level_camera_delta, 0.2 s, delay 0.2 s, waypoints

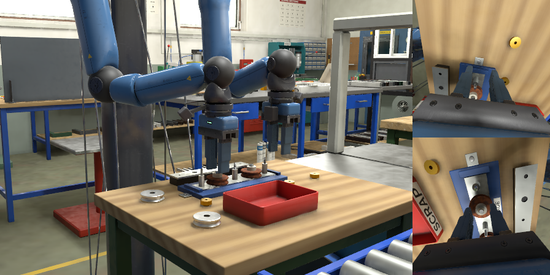R 28 252 1055, -1 100 0, -60 0 80, 36. L 196 233 1176, 0 100 0, 61 0 -80, 36. Base. Camera 1191, 0 17 99, 100 0 0

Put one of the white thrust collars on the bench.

R500512500500499500500 L500500500500500500500 B500500500
